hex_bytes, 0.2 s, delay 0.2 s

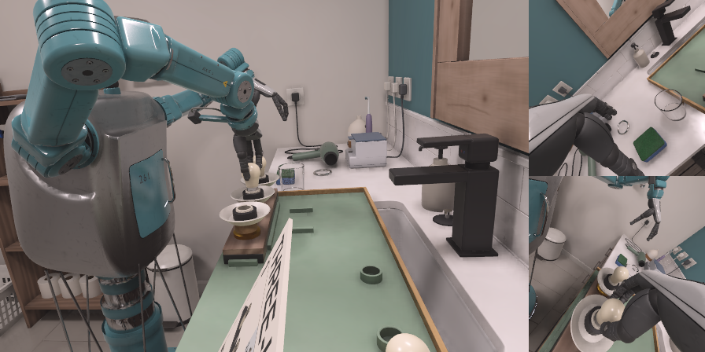R -52 213 786, -1 100 0, 28 0 96, 37, tips 15 20 124, 25 71 126, 6 72 125. L -4 142 1177, 0 100 0, -99 0 11, 96, tips 15 12 123, 21 -106 124, 4 -106 125. Base. Camera 368, -3 28 96, 100 9 0

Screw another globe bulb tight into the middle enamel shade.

7F07F27F880C804A77C54800800800800800800800800800800800800800800800000800800800800800800800800800800800800
